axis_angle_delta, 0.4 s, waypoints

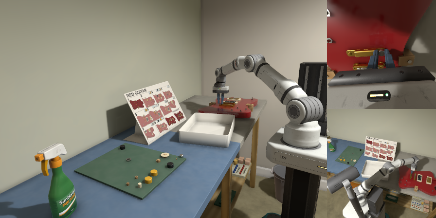R -314 -609 78, 0 0 -100, 20 -98 0, 17. Base. Camera 1204 181 501, -71 -65 -26, -66 75 -5

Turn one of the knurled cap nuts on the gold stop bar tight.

position: -0.2 -0.1 0.0; rotation: 0.00 0.00 -1.00 53.8; gripper: 1.2
base: 0.0 0.0 0.0
